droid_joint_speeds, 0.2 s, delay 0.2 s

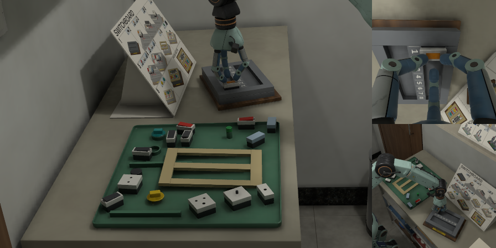R joints 38 35 87 7 52 -30, 430 -343 79, 0 0 -100, 98 -20 0, 22, tips 0 -20 146, 17 10 145, -15 9 145. Torso joints 267. Base. Camera 293 1327 770, 15 -88 -45, -99 -12 -9

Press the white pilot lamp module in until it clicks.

[-0.01, 0.07, 0.01, 0.01, -0.07, -0.01, 0.83, 0.000, -0.007, 0.005, 0.006, 0.003, 0.004, -0.011, 0.008, 0.008, 0.000, 0.000, 0.000, 0.00]
